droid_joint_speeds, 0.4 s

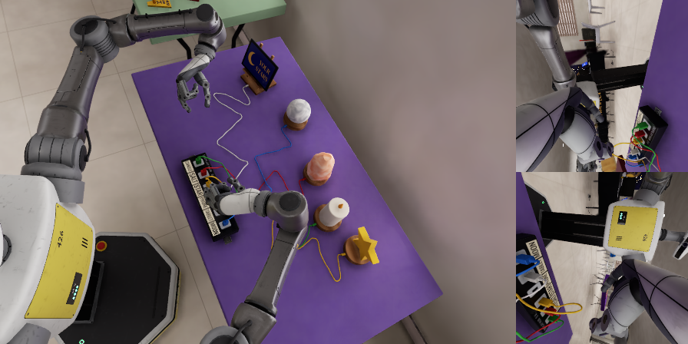R joints 89 13 -81 61 -21 90 12, 451 226 213, -39 76 -52, -90 -44 4, 35, tips 13 16 134, 16 86 135, 7 47 80, -11 44 71. L joints -11 87 23 92 158 -115 -155, 370 500 203, 32 -79 -52, 92 39 -3, 26, tips 14 -21 134, 16 -80 135, 6 -47 80, -11 -43 71. Torso joints 592. Camera 459 -104 1030, 11 42 -90, 99 0 12

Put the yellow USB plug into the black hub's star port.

[0.00, 0.01, 0.00, 0.01, 0.00, 0.00, 0.01, 0.66, 0.000, 0.000, 0.000, 0.000, 0.000, 0.000, 0.000, 0.000, 0.000, 0.000, 0.000, 0.000, 0.00, 0.00, 0.00, 0.00, 0.00, 0.00, 0.00, 0.75, 0.000, 0.000, 0.000, 0.000, 0.000, 0.000, 0.000, 0.000, 0.000, 0.000, 0.000, 0.000, 0.000]
